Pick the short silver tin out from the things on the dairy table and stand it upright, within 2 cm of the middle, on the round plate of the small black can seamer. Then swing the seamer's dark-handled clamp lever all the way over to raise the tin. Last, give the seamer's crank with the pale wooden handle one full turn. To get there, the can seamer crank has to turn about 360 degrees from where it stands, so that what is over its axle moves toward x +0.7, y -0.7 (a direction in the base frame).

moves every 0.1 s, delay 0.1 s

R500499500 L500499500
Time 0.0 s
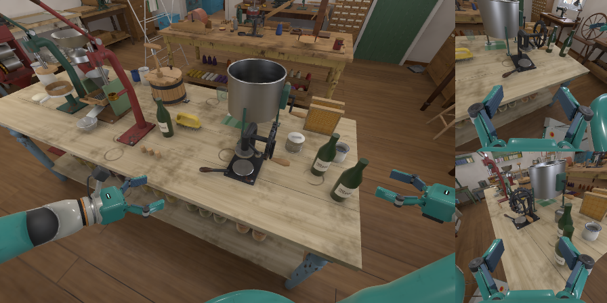C546 R603610326438531572578513561096e587546264 L449616322573536558565492424096e413547235

R498499507499501499500
R496499518497503498500
R492500532494505497500
R489500543492506495500
R487499549492508494500
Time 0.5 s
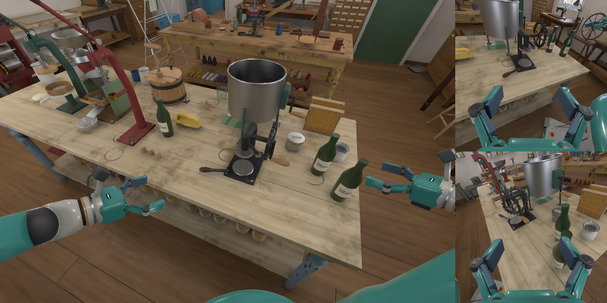C546 R600610336443537573581514557096e585545265 L449616322573536558565492424096e413547235

R487499551492509494500
R486500551492510493500
R486501551493510493500
R485501551494510493500
R485502551494511494500
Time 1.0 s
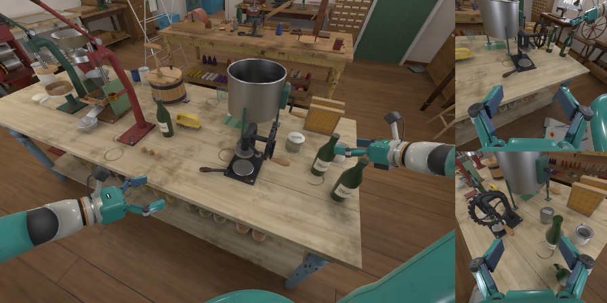C546 R593611364460554574591511541096e580544269 L449616322573536558565492424096e413547235

R484503551496512494500
R484505551497513494500
R483508550499513494500
R483512548500512493500
R484516543502511494500
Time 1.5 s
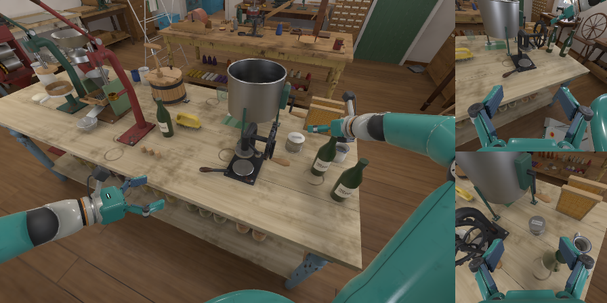C546 R584615392483562576598503520096e578548282 L449616322573536558565492424096e413547235

R487518536503510496500
R491519527504509497500
R494519521504509498500
R498522516504509499500
R500523513504508500500
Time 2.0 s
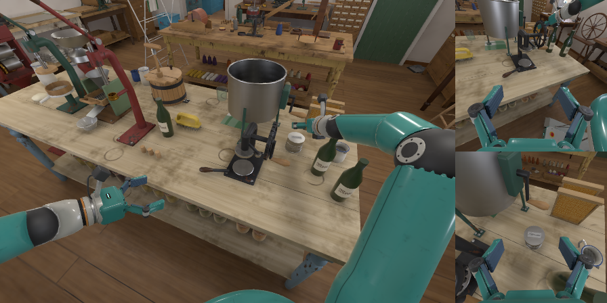C546 R578627408500559581600496502096e575556297 L449616322573536558565492424096e413547235

R501527511505508501500
R503534510506508503500
R504534509505507503500
R503527509503504502500
R502516506502502500500
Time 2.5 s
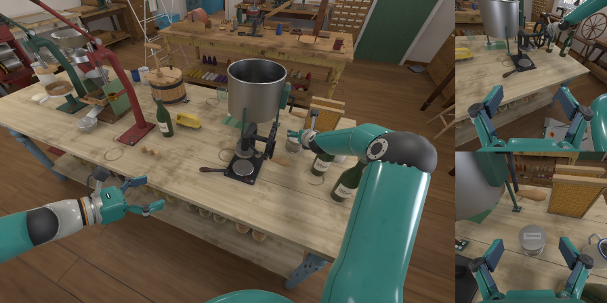C546 R579643414510552585599500488096e574566308 L449616322573536558565492424096e413547235

hold
hold
hold
R501499499
hold
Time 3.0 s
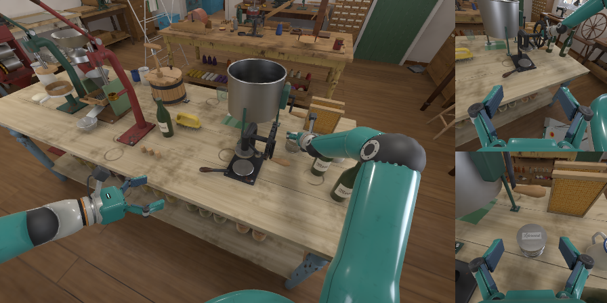C546 R580646415511551585599500487096e574569311 L449616322573536558565492424096e413547235

R500501501
R500509505
R501518509
R503524512
R502525513
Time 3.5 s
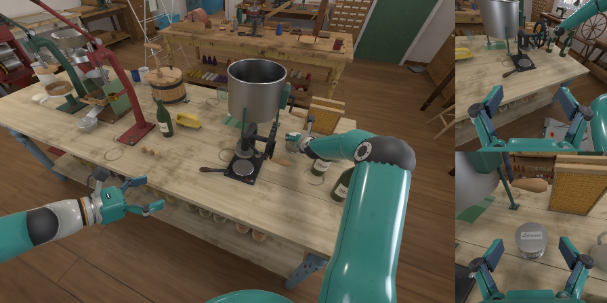C546 R580652418511552585599500488096e574573313 L449616322573536558565492424096e413547235

R502526513
R502525513
R502522511
R502517508
R501509504
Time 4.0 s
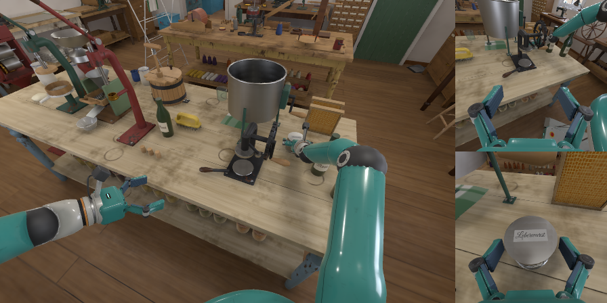C546 R581666425511552585599500488096e574587321 L449616322573536558565492424096e413547235

hold
hold
R500498499500500500470
hold
hold
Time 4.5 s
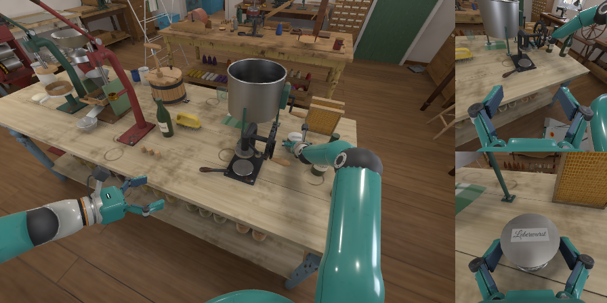C546 R581668426511551585599500488096e574590322 L449616322573536558565492424096e413547235

hold
hold
hold
hold
hold
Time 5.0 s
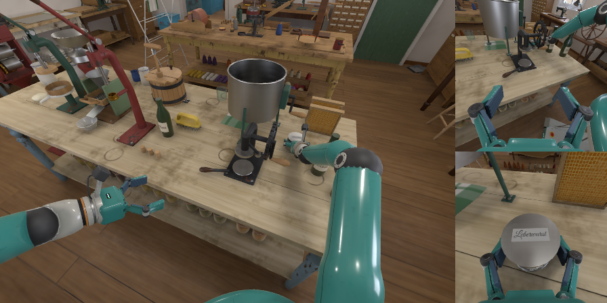C546 R581668426511551585599500487079e574590322 L449616322573536558565492424096e413547235

hold
hold
hold
hold
R500498500
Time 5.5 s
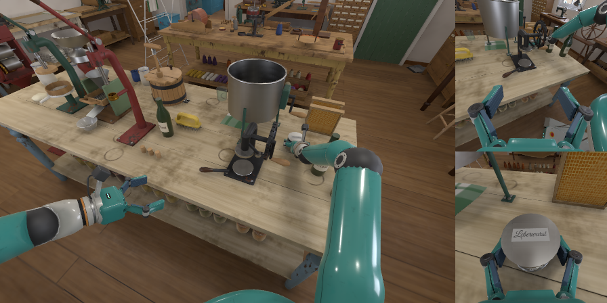C546 R581668426511551585599500488079e574590322 L449616322573536558565492424096e413547235

R500497499
hold
hold
R501495500
R501485500
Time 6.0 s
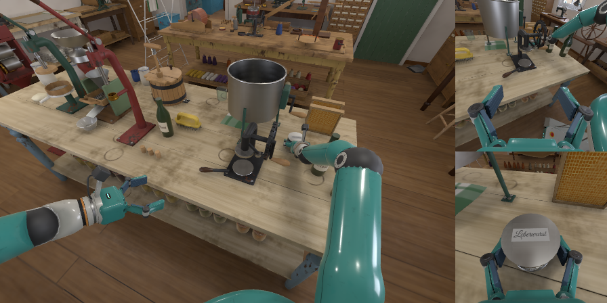C546 R581668425511552585599500488079e574590322 L449616322573536558565492424096e413547235

R500472499
R497459497
R494450494500501500500
R490449492
R487452490500501501500
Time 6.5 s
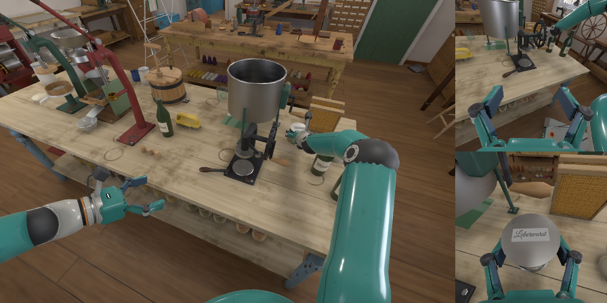C546 R580650424512552585599500487079e573579317 L449616322573536558565492424096e413547235

R484456488501502501500
R482458487
R480458487500502499500
R478456488
R475453489501501499500
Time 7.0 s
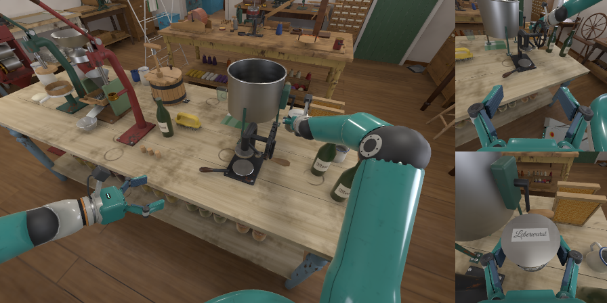C546 R570627418514551585599500484079e569562307 L449616322573536558565492424096e413547235

R473452489502501499500
R471453489
R469455489501500500500
R466458487
R462462484
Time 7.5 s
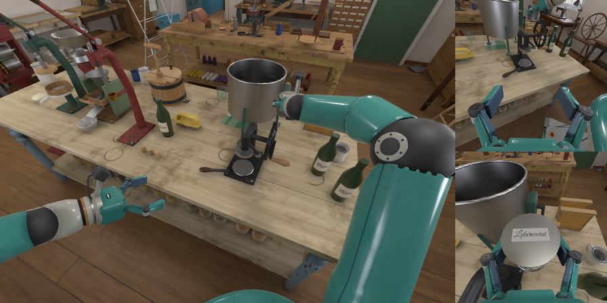C546 R555603412515549586598500482079e563551297 L449616322573536558565492424096e413547235

R459469480500499501500
R457476477499499501500
R456485473
R456493469499499500500
R458501466499500500500
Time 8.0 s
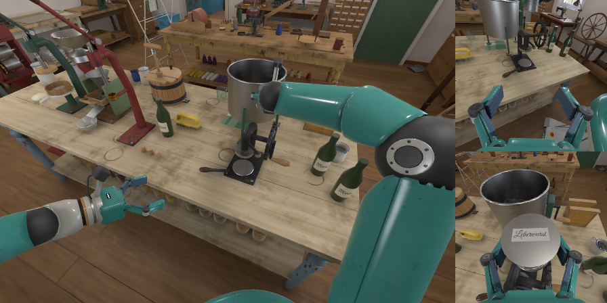C546 R532591399514551585599500483079e557544289 L449616322573536558565492424096e413547235

R460509464
R465517464500501500500
R470524464500501500500
R475531465500502500500
R480536466500502500500
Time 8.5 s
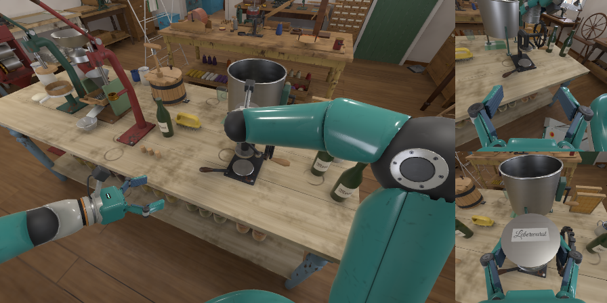C546 R513600380515551584598500482079e552541284 L449616322573536558565492424096e413547235

R485541469499502500500
R490544471499502500500
R494546473500503500500
R497547476500503500500
R499548480500502499500
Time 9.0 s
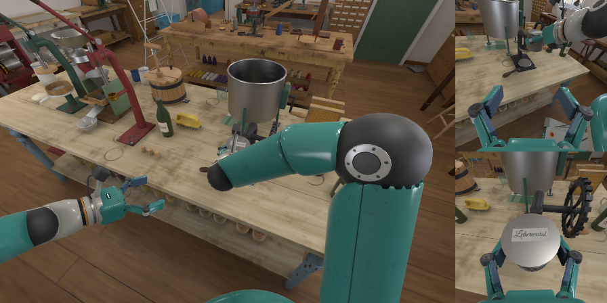C546 R507624365519552584597500477079e542544289 L449616322573536558565492424096e413547235

R502549484500502499500
R503549489500502500500
R504546494
R505534502500501500500
R505520509
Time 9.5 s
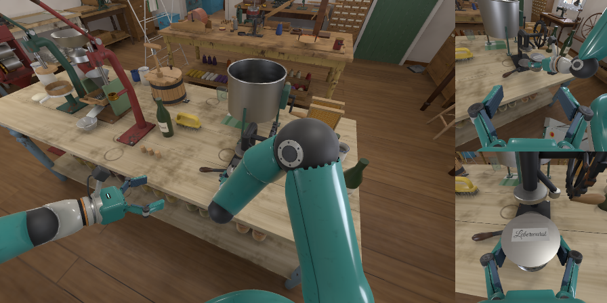C546 R508651359522551583597500474079e529555303 L449616322573536558565492424096e414547235

R503507507
R501500502
R500497499
hold
R501498501
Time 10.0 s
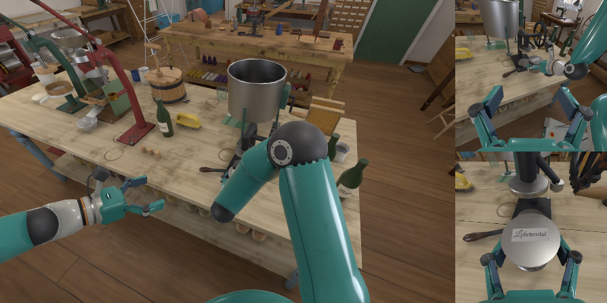C546 R509655362522551583597500474079e528560308 L449616322573536558565492424096e413547235

R503499510
R505501520
R508502526
R508503529
R508502530
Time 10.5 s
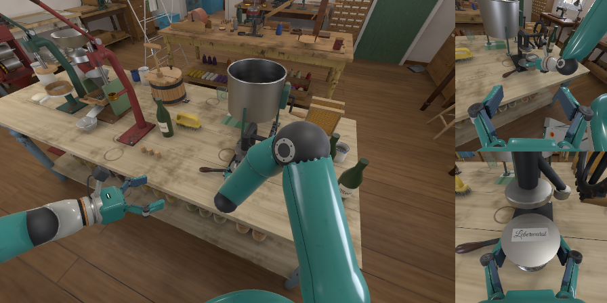C546 R512656371523551583597500474079e531562310 L449616322573536558565492424096e413547235

R508502530
R508503528
R507503525
R505504517
R502505508
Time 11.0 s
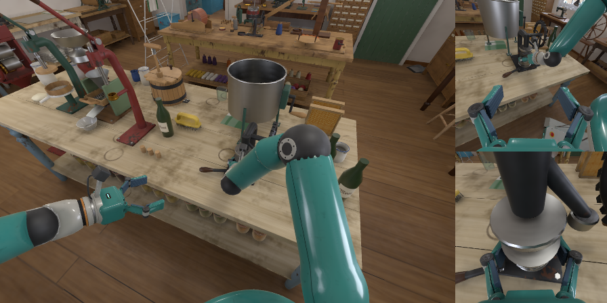C546 R516659387523551583597500474079e535568316 L449616322573536558565492424096e413547235

R501502502
hold
hold
R500500499500500500517
hold
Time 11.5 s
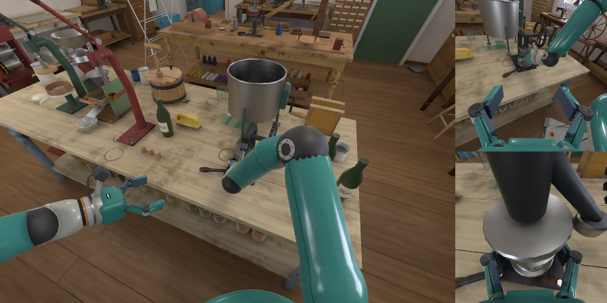C546 R516661388522551583597500474079e535570317 L449616322573536558565492424096e413547235

hold
R500499500
hold
hold
R500498497 L501499501
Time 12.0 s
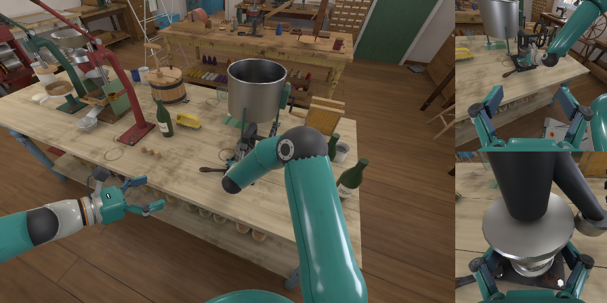C546 R516661388522551583597500474096e535571318 L449616322573536558565492424096e413547235

R497497488 L502505509499502502500
R494495478 L504512520497504504486
R492494469 L506520532496505506500
R492493465499500500500 L508526541496505507471
R497492468498497498500 L509528544496506508500
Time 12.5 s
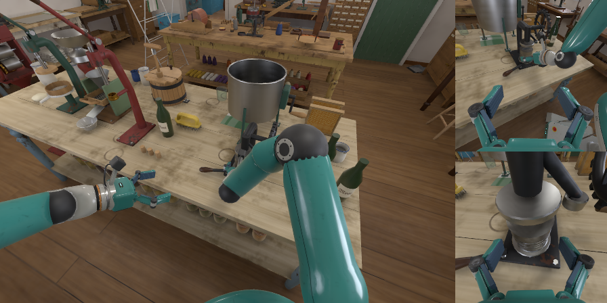C546 R513659378522551583597500474096e533567315 L451623333573544552560493421093e413551245

R505491473496493496497 L510529544496505509462
R514489482495490494500 L511529544496505509500
R520489489493487492492 L511529544496504509485
R522490493492486491500 L511530544497504509500
R521490493492486491496 L512531543497503509500
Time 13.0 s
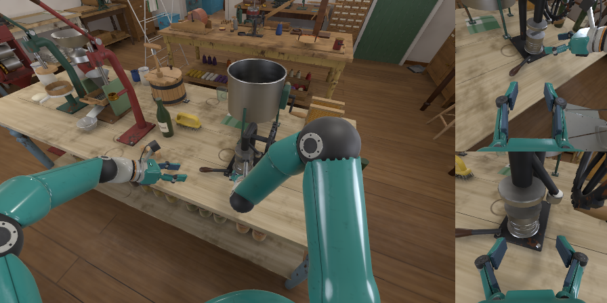C546 R519655367513557581599488492088e540558308 L457639358570559540553495415049e418567269

R519489493492486491500 L513531541498502509500
R518488494492486491495 L513529537499502509500
R517487496492486491500 L513524527500501507500
R515486497492486492494 L511518517500500504500
R513484498492485493500 L507508508
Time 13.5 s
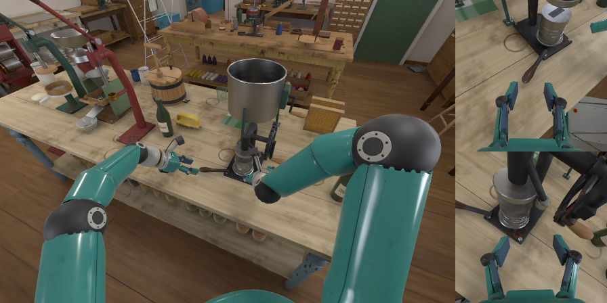C546 R529649364503567574594472521077e555550297 L463655376563570534549499413049e430590287

R512484499493484494493
R514484499494484494500
R517486499495484495494 L500499499
R519488499496483495500
R521489498497483495495 L500499500500500501500
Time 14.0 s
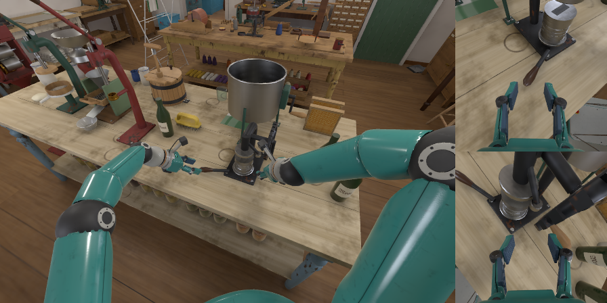C546 R537642364490576565579467551062e565544285 L465657378562570535549500413049e432593289

R521491497499484496500
R520493498500485496500
R520494499501487497500
R520494500502488498500
R520497500503488498500
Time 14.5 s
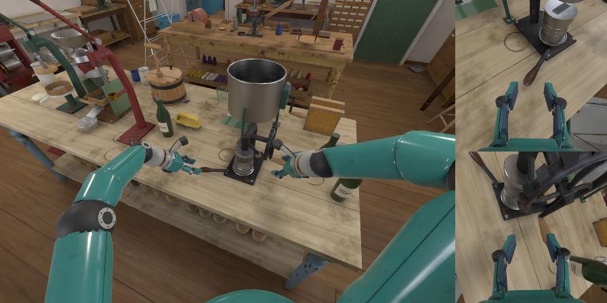C546 R548638363478577560560462571057e571543278 L464657378561571535549500413049e432593289

R520498502505488499497
R520499503508487500500
R519499503510487500500
R517500502511487499500
R515502501512488498500
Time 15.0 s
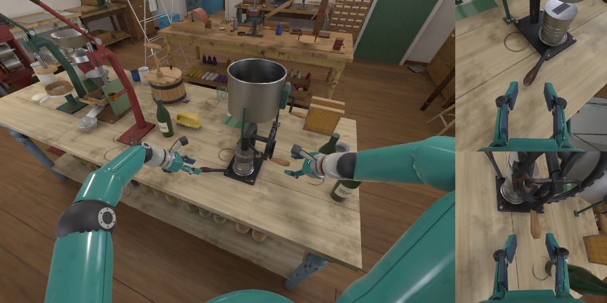C546 R558638364464569563542452577054e576545278 L464657378561571535549500413049e432593289

R510504504510491498500
R504505506507495498500
R501503504504498499500
hold
hold
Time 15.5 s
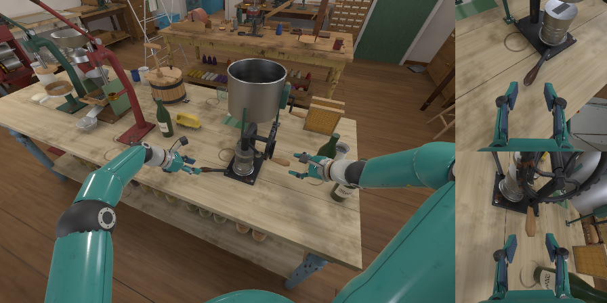C546 R562640366458561567532441574054e580548282 L465657378561571535549500413049e432593289

hold
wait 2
L500498499
L500497499
hold
hold
